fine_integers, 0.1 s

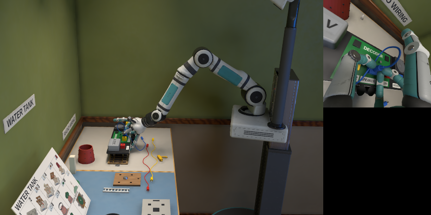R 778 107 97, 84 -6 -54, -15 -98 -13, 17, tips 0 -17 131, 89 -29 145, 13 11 130, -2 16 131, -101 -33 137. Base. Camera 165 1856 902, 21 -92 -33, -97 -23 3
77850,10674,9671,-27097,3021,-14807,1691,0,-1663,13098,8913,-2907,14496,1263,1108,12981,-166,1584,13073,-10132,-3330,13731,0,0,0

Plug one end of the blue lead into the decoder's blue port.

78048,10663,10134,-27410,2357,-14917,1575,0,-1509,13134,8888,-2891,14508,1106,911,12973,-365,1681,13161,-10014,-3269,13774,1,6,0
